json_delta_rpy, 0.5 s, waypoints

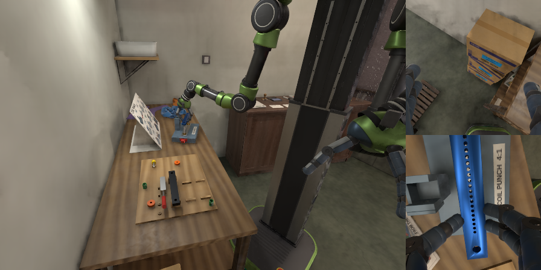R 164 -692 137, -7 -2 -100, -67 74 3, 23, tips 0 -20 144, 12 20 146, -12 20 146. L 502 239 382, 64 0 -77, 0 -100 0, 126, tips 0 75 145, 12 -74 147, -12 -74 147. Base. Camera 890 239 618, -62 -64 -45, -73 69 2

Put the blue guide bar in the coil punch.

{"right": {"position": {"x": 0.1, "y": 0.4, "z": -40.8}, "rotation": {"roll": 0.1, "pitch": 0.1, "yaw": 0.0}, "grip": 0.07, "thumb": {"thumb_x": 0.0, "thumb_y": 27.0, "thumb_z": -12.0}, "index": {"index_x": 0.0, "index_y": -26.0, "index_z": -12.0}, "middle": {"middle_x": 0.0, "middle_y": -25.0, "middle_z": -10.0}}, "left": {"position": {"x": 0.0, "y": 0.4, "z": -0.1}}, "base": {"forward": 0.1, "left": -0.1, "turn_left": 0.0}}
